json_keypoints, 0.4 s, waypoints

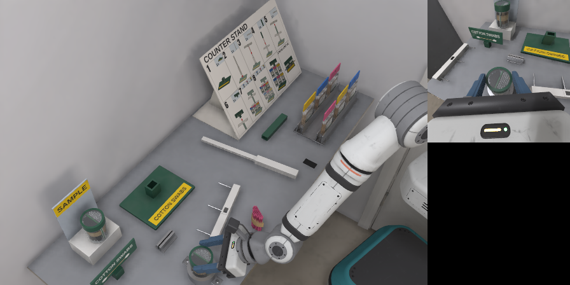R 336 706 837, 62 54 -57, 66 -75 0, 59. Camera -90 989 1827, 53 -40 -75, -61 -79 -1
{"arm": {"points": [261.6, 640.8, 905.4, 309.7, 735.4, 837.0, 361.8, 676.5, 837.3]}}

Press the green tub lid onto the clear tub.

{"arm": {"points": [262.0, 640.2, 891.8, 312.8, 731.0, 822.7, 359.0, 678.7, 823.2]}}
